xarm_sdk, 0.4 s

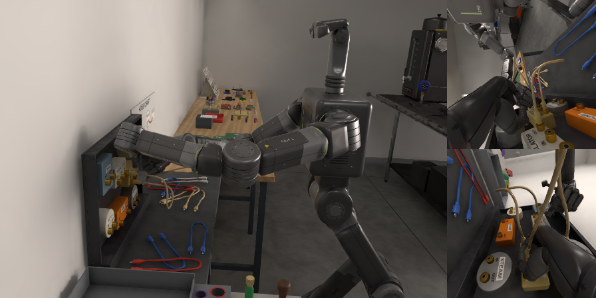R 631 51 984, 72 23 -65, 0 94 34, 0, tips 17 41 106, 19 50 108, 7 46 62, -10 43 56, -22 42 51. L 597 142 1077, 48 -62 -62, 81 58 4, 5, tips 18 -32 106, 18 -62 108, 7 -43 74, -10 -40 66, -22 -39 60. Base. Camera 326 1339 1513, 2 -96 -29, -100 -3 4
right.set_servo_cartesian([631.3, 50.8, 984.1, 152.6, 42.9, 160.7])
right.set_gripper_position(0)
right.move_thumb(17.3, 41.3, 105.6)
right.move_index(19.3, 50.1, 107.9)
right.move_middle(6.5, 45.6, 62.1)
right.move_ring(-10.5, 42.9, 55.9)
right.move_little(-21.9, 41.6, 51.0)
left.set_servo_cartesian([597.2, 142.1, 1076.6, 176.2, 51.7, 122.7])
left.set_gripper_position(49)
left.move_thumb(17.7, -32.2, 106.1)
left.move_index(17.8, -62.2, 107.9)
left.move_middle(6.5, -43.2, 73.7)
left.move_ring(-9.7, -40.4, 66.0)
left.move_little(-21.6, -39.2, 59.9)
base.move(0.0, 0.0, 0.0)

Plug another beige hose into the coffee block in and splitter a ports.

right.set_servo_cartesian([633.5, 50.1, 983.8, 152.7, 42.9, 160.6])
right.set_gripper_position(78)
right.move_thumb(17.0, 29.2, 108.2)
right.move_index(17.4, 63.4, 107.7)
right.move_middle(6.6, 43.3, 71.2)
right.move_ring(-10.4, 40.7, 65.0)
right.move_little(-21.7, 40.0, 56.6)
left.set_servo_cartesian([597.5, 142.3, 1076.5, 176.3, 51.7, 122.8])
left.set_gripper_position(50)
left.move_thumb(17.5, -31.6, 106.5)
left.move_index(17.8, -62.6, 108.0)
left.move_middle(6.5, -43.3, 73.7)
left.move_ring(-9.7, -40.4, 66.1)
left.move_little(-21.4, -39.2, 59.9)
